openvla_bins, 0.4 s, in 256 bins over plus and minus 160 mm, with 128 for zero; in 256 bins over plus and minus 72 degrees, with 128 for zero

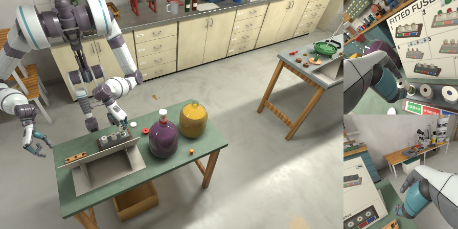R -709 204 1190, 62 66 42, -30 70 -65, 24, tips 21 27 153, 22 89 155, 8 54 93. L -323 76 1342, 0 67 74, -85 -39 35, 15, tips 22 -33 153, 23 -81 155, 9 -55 79. Base. Camera 1185, 1 -68 -74

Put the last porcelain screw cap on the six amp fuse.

128 128 128 128 128 128 52 128 128 128 128 128 128 128 128 128 129 136 137 126 129 127 1 128 128 128 128 128 128 128 128 128 128 128 128
